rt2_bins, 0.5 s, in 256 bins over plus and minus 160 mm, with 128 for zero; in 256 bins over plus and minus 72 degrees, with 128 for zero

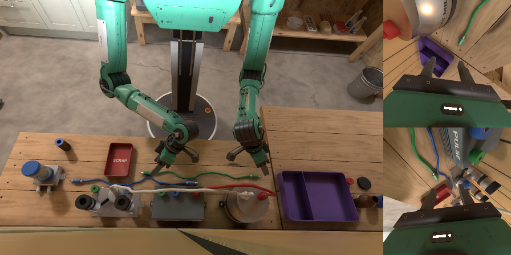R 584 -110 122, 34 -52 -79, 89 -10 45, 57. L 577 307 135, 33 51 -79, -88 -13 -45, 58. Base. Camera 800 -24 880, -45 6 -89, -1 100 7

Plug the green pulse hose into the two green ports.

0 127 101 97 98 164 135 108 124 131 89 157 163 122 110 128 128 128
